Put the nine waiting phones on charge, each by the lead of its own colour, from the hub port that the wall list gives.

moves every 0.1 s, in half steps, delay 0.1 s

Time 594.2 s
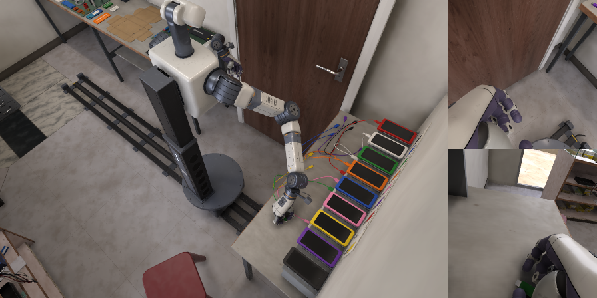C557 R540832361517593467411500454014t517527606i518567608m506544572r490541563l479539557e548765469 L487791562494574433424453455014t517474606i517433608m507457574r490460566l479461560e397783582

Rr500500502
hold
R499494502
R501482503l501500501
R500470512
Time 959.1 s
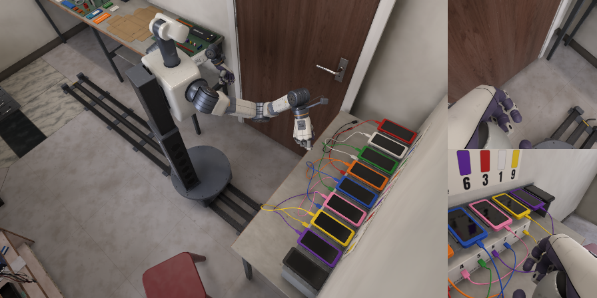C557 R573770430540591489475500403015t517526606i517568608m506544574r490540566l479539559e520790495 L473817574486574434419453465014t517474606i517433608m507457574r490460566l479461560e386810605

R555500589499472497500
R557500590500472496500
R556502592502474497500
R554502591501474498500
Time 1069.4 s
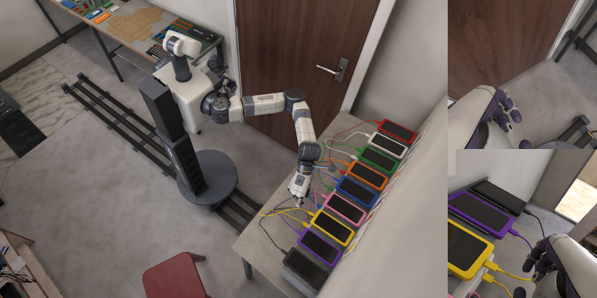C557 R558787370519597484442498419012t517528606i518566608m506544574r490541566l479540559e557755480 L476832571494574433424453455014t517474606i517433608m507457574r490460566l479461560e387824592

R559502573505488503500
R537502544503492502500
R515500518
hold
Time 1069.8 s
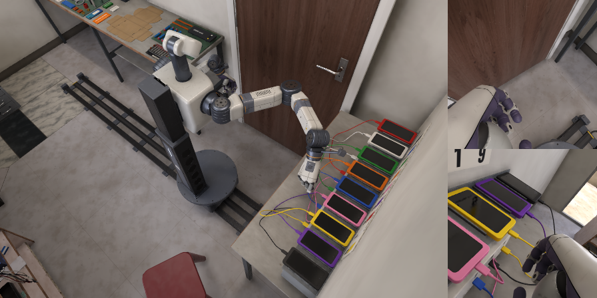C557 R569787385518598489449499414012t517528606i518566608m506544574r490541566l479540559e555755492 L476832571494574433424453455014t517474606i517433608m507457574r490460566l479461560e387824592

R499500497
hold
hold
R487502467496504495500
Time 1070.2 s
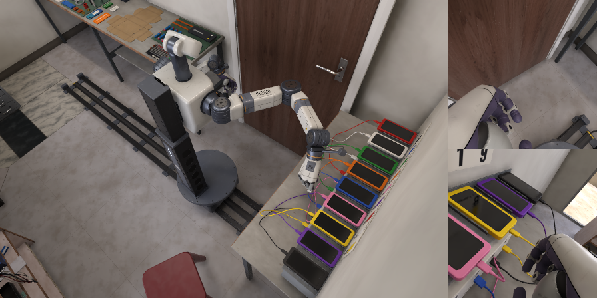C557 R569787385518598489449500414012t517528606i518566608m506544574r490541566l479540559e555755492 L476832571494574433424453455014t517474606i517433608m507457574r490460566l479461560e387824592

R472506433493508489500
R463508412492512486500
R465510413492512486500e512496435
R470516420491512488500e509496440
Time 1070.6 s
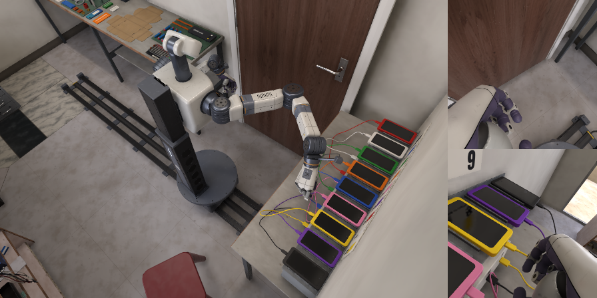C557 R565788374523596484444500417012t517528606i518566608m506544574r490541566l479540559e557755484 L476832571494574433424453455014t517474606i517433608m507457574r490460566l479461560e387824592

R478524434493510489500e505508447
R490530453493508492500e502512464
R502530473e500514484
R502522492498502499500
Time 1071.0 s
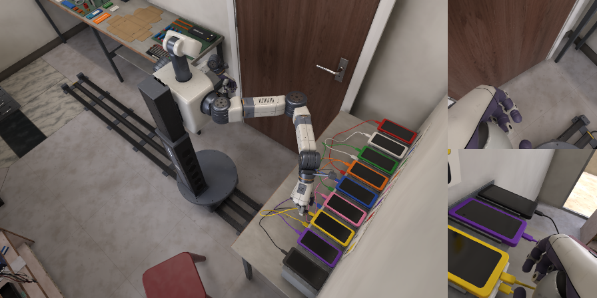C557 R561792359529593478439500421012t517528606i518566608m506544574r490541566l479540559e558756473 L476832571494574433424454455014t517474606i517433608m507457574r490460566l479461560e387824592

hold
hold
hold
R504508498
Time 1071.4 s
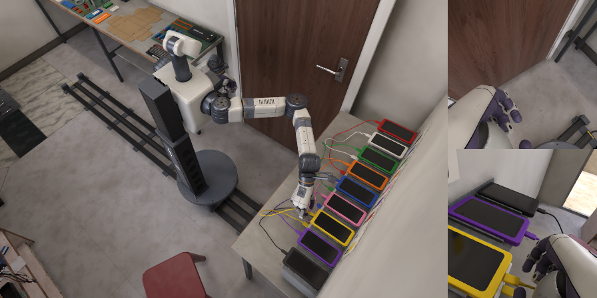C557 R561795358529593477438500422012t517528606i518566608m506544574r490541566l479540559e558757472 L476832571494574433424453455014t517474606i517433608m507457574r490460566l479461560e387824592

R506516494500498500500
R506518494500496500500
R503514495
hold
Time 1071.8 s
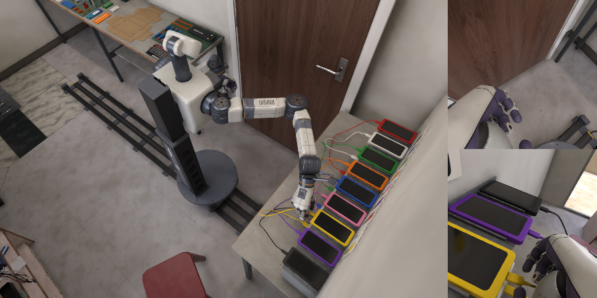C557 R562797357529593477439500421012t517528606i518566608m506544574r490541566l479540559e558758471 L476832571494574433424453455014t517474606i517433608m507457574r490460566l479461560e387824592

hold
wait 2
Rt500505500i500495500
R502500501
Ri500495500
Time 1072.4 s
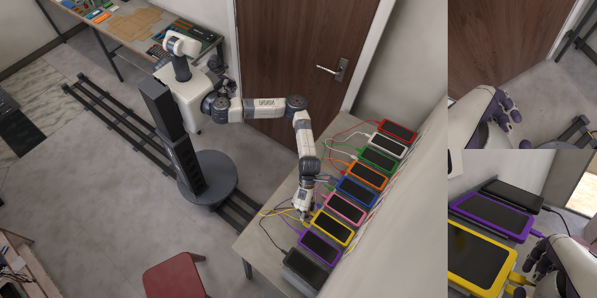C557 R562798357530593477439500421010t517529606i518565608m506544574r490541566l479540559e558758471 L476832571494574433424453455014t517474606i517433608m507457574r490460566l479461560e387824592

Ri501494500
Rt500501500i501494500
Rt500501500i501494500
Rt500499500i500499499
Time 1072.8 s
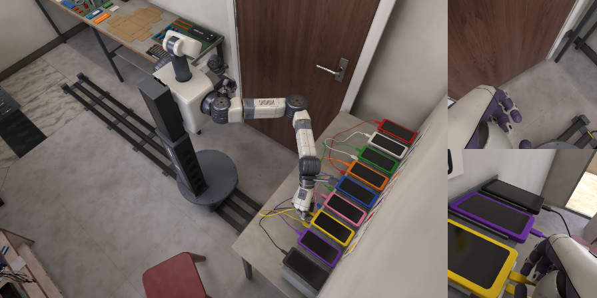C557 R562798357530593477439500421003t517533606i518558609m506544574r490541566l479540559e558758471 L476832571494574433424453455014t517474606i517433608m507457574r490460566l479461560e387824592

Rt500502498i500497497
Rt501505497i501494496m500500497r500500497l500500498
Rt501507496i501493496
Rt501506497m500500497r500500497l501500497
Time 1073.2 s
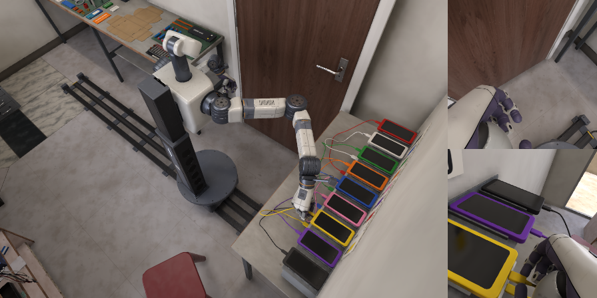C557 R562798357530593477439500421001t518534606i519557608m506544572r490541564l479540558e558758471 L476832571494574433424453455014t517474606i517433608m507457574r490460566l479461560e387824592

R500500500t501507497i502492496m500500497r500500497
Rm500500497l501501498
Ri501492497m500500497r500500497l500500498
Rm500500497l500500498
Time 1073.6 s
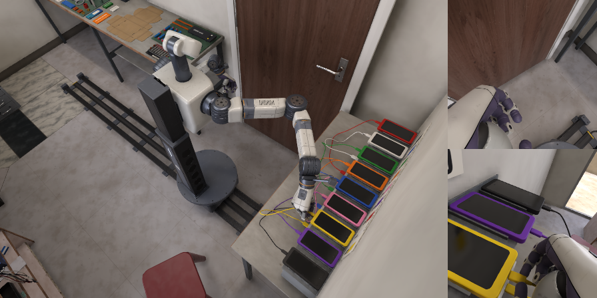C557 R562798357530593477439500421001t518535605i519557608m506544569r490541561l479540555e558758471 L476832571494574433424453455014t517474606i517433608m507457574r490460566l479461560e387824592

Ri501492496m500500497r500500497l500500498
hold
Rt501510495i502490494m500501498r499501498l500501498
R503500499500502500500t502519489i504481487m500501499l500501499
